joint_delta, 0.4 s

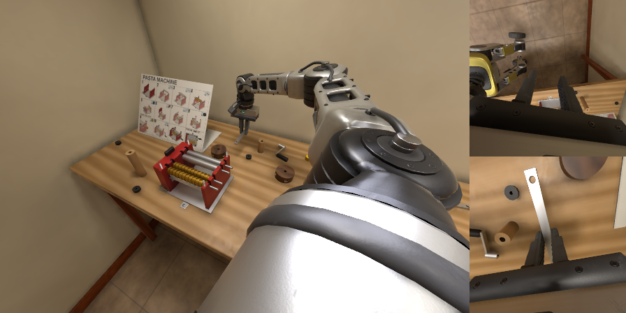R joints 94 72 -109 62 -81 77 65, 430 -577 927, 0 0 -100, 98 22 0, 13. L joints 138 47 -98 98 -53 111 136, 360 215 1267, 0 0 -100, 98 -17 0, 37. Torso joints 444. Base. Head -52 42. Camera 91 -66 1324, 45 -59 -67, -79 -61 0

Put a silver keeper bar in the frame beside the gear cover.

R584510537585460605586487 B500500500 E500500
